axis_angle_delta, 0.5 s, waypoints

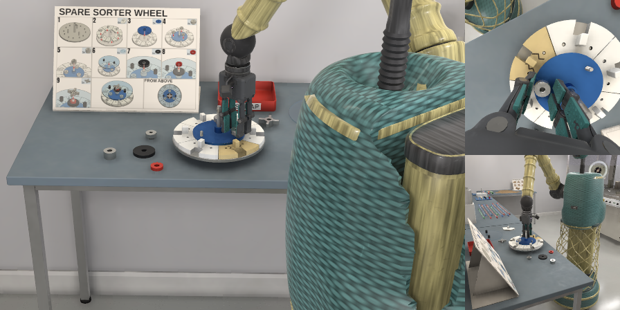R 685 -179 78, -1 0 -100, 97 23 -1, 35. Base. Camera -723 932 958, 69 -54 -47, -61 -79 2

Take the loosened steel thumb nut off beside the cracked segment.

position: 0.0 0.0 0.0; rotation: -0.01 0.00 -1.00 64.8
base: 0.0 0.0 0.0
